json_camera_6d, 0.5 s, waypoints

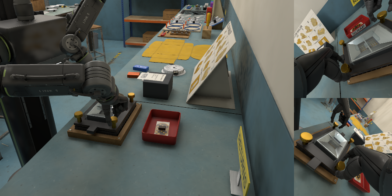R -106 65 722, 0 88 47, 26 -46 85, 20, tips 13 17 104, 13 62 105, 5 37 62, -8 33 56, -18 33 49. L -175 -28 898, 0 88 47, -100 1 -1, 21, tips 12 -16 104, 13 -63 105, 5 -36 62, -8 -33 55, -18 -33 49. Base. Camera 473, -1 -88 -47
{"right": {"position": [-0.106, 0.065, 0.722], "rotation": [-0.967, -0.117, 0.228, 0.256, -0.459, 0.851], "gripper": 0.020, "thumb": [0.013, 0.017, 0.104], "index": [0.013, 0.062, 0.105], "middle": [0.005, 0.037, 0.062], "ring": [-0.008, 0.033, 0.056], "little": [-0.018, 0.033, 0.049]}, "left": {"position": [-0.175, -0.028, 0.898], "rotation": [0.013, 0.469, -0.883, -1.000, 0.010, -0.009], "gripper": 0.021, "thumb": [0.012, -0.016, 0.104], "index": [0.013, -0.063, 0.105], "middle": [0.005, -0.036, 0.062], "ring": [-0.008, -0.033, 0.055], "little": [-0.018, -0.033, 0.049]}, "base": [0.000, 0.000, 0.000]}

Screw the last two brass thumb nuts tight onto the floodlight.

{"right": {"position": [-0.105, 0.064, 0.723], "rotation": [-1.000, 0.016, -0.022, -0.027, -0.478, 0.878], "gripper": 0.021, "thumb": [0.013, 0.017, 0.104], "index": [0.013, 0.062, 0.105], "middle": [0.005, 0.036, 0.062], "ring": [-0.008, 0.033, 0.055], "little": [-0.018, 0.033, 0.049]}, "left": {"position": [-0.176, -0.029, 0.898], "rotation": [0.293, 0.448, -0.845, -0.956, 0.142, -0.256], "gripper": 0.021, "thumb": [0.012, -0.017, 0.104], "index": [0.012, -0.062, 0.105], "middle": [0.005, -0.036, 0.062], "ring": [-0.008, -0.033, 0.055], "little": [-0.018, -0.033, 0.050]}, "base": [0.000, 0.000, 0.000]}
